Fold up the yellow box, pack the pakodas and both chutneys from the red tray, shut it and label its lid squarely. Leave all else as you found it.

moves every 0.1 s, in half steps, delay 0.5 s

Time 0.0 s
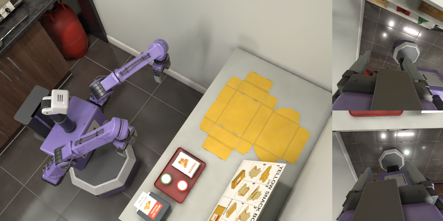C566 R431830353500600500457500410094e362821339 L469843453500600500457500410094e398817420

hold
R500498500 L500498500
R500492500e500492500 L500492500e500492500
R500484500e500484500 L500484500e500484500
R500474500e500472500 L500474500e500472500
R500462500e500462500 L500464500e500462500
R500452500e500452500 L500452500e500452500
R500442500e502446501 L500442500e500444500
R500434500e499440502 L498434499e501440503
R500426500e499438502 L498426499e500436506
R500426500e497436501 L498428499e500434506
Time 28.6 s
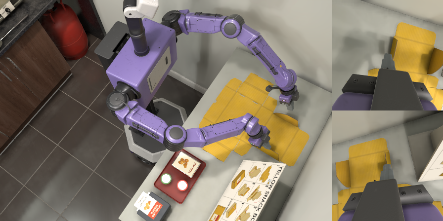C566 R590862352548584475443508418000e482800344 L629861408529591471444492418000e555779477

R451580499509498525500 L482578544512500507500
R478566502 L491564518508500506500
R493552506503500508500 L493550501
R506530518 L488530487
R515516526 L482514475
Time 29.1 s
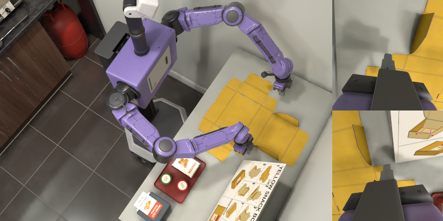C566 R566871350525596485443503418000e473802335 L622871431520597484443498418000e556777488

R513508525 L483504478
R512506518 L489500485
R507494509 L497488490
R508476512e501492503 L496470488
R510454513e504484502 L492446484e494464508
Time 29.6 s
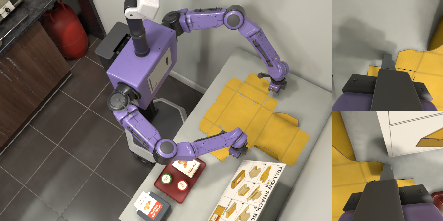C566 R563881351517598488443500418000e476805338 L620882434517598489443500418000e557781485

R509434515e504476502 L489432485e492458510
R496448498 L497448503
R484474481 L514474523
R480524470 L520526530
R485564474 L518564525
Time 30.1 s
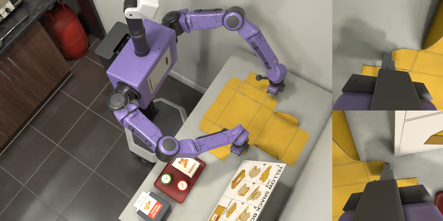C566 R565880354517598488443500418000e477804339 L618880431517598489443501418000e556778484

R491566485e496532500 L510566513
hold
hold
hold
hold
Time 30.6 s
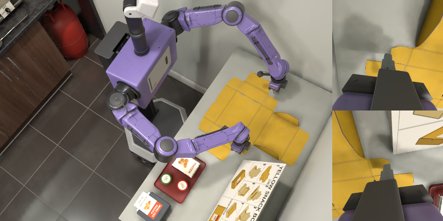C566 R564873353517598488443500418000e475802337 L619873433517598488443500418000e556776486

hold
hold
R492498494500502500500 L503500497498502499500
R482496491500504500500 L504502495498504499500
R479504489 L503506493
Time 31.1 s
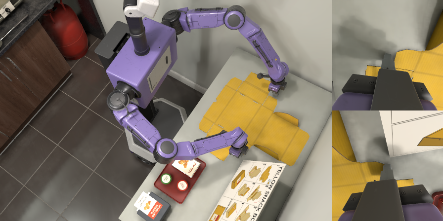C566 R563881351517598489443500418000e475806337 L620881434517598489443500418000e557781485

R485510494 L497508490
R501512509499502502500 L488506482500502500500
R512508522 L480504475
R515506526 L482504475
R513502521500500500500 L490500483
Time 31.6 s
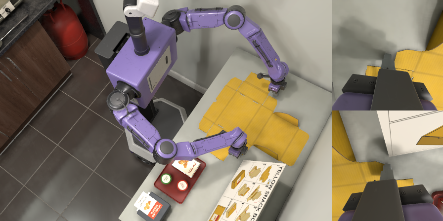C566 R561881351517598488442500418000e473805336 L621882434517598488442500418000e557781485

R511490515 L496488490
R513472516e502494501 L495470487
R516448524 L487446479
R516430528 L480432475
R505442515 L491444490
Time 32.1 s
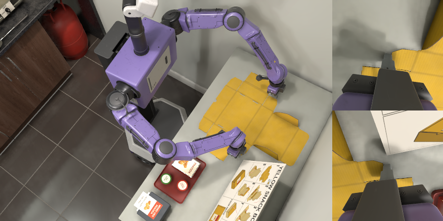C566 R561882351516598487441499419000e475805337 L618882431517598488441500419000e557781483

R490474494 L506476511e502498522
R485526479 L518530525
R487564475 L521566524
R491564485 L511564515
R494544493 L505544509
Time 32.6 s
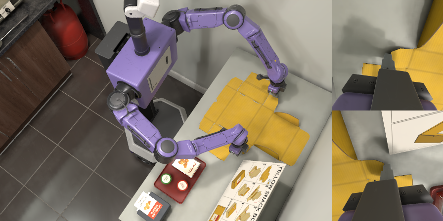C566 R562875353516598486441498419000e476801337 L618874429518598489441502419000e555775483

hold
hold
hold
L500500500
hold
